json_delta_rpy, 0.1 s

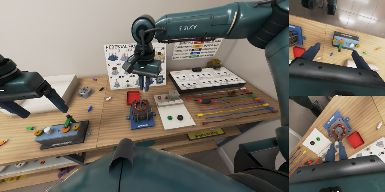R 424 -67 206, 0 -1 -100, 50 86 0, 13. L 335 261 230, 0 -1 -100, 0 100 -1, 102. Base. Head -10 45. Camera 110 -13 472, 70 -12 -71, -17 -99 0

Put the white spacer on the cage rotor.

{"right": {"position": {"x": 0.4, "y": 0.2, "z": -2.0}, "grip": 0.08}}
